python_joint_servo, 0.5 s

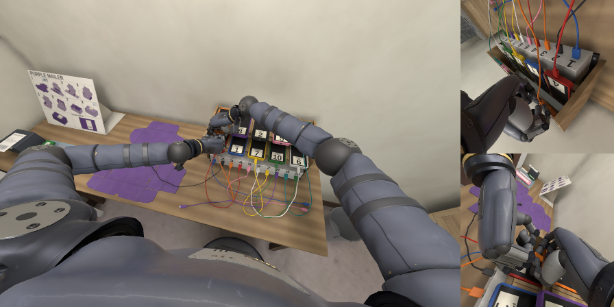R joints 70 -4 -84 52 98 -48 -42, 561 186 161, 0 11 -99, 7 99 11, 2, tips 18 34 107, 18 57 109, 6 45 63, -10 43 56, -22 42 51. L joints 46 60 -79 120 -1 -32 -32, 542 184 176, 95 13 -27, 0 91 42, 6, tips 18 -32 107, 18 -62 108, 6 -43 74, -10 -40 66, -21 -39 60. Torso joints 791. Base. Head 14 55. Camera 119 18 691, 56 14 -82, 24 -97 0
right.servo_j([1.229, -0.067, -1.460, 0.905, 1.707, -0.845, -0.736])
right.gripper.move(0.002)
right.move_thumb(0.018, 0.034, 0.107)
right.move_index(0.018, 0.057, 0.109)
right.move_middle(0.006, 0.045, 0.063)
right.move_ring(-0.010, 0.043, 0.056)
right.move_little(-0.022, 0.042, 0.051)
left.servo_j([0.797, 1.052, -1.383, 2.087, -0.021, -0.566, -0.558])
left.gripper.move(0.006)
left.move_thumb(0.018, -0.032, 0.107)
left.move_index(0.018, -0.062, 0.108)
left.move_middle(0.006, -0.043, 0.074)
left.move_ring(-0.010, -0.040, 0.066)
left.move_little(-0.021, -0.039, 0.060)
torso.move(0.791)
base.move(0.000, 0.000, 0.000)
head.move(0.241, 0.960)

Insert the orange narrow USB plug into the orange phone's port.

right.servo_j([1.247, -0.049, -1.493, 0.946, 1.720, -0.824, -0.704])
right.gripper.move(0.000)
right.move_thumb(0.020, 0.056, 0.093)
right.move_index(0.023, 0.036, 0.092)
left.servo_j([0.802, 1.054, -1.383, 2.091, -0.015, -0.569, -0.561])
left.move_thumb(0.018, -0.031, 0.107)
torso.move(0.789)
head.move(0.243, 0.959)
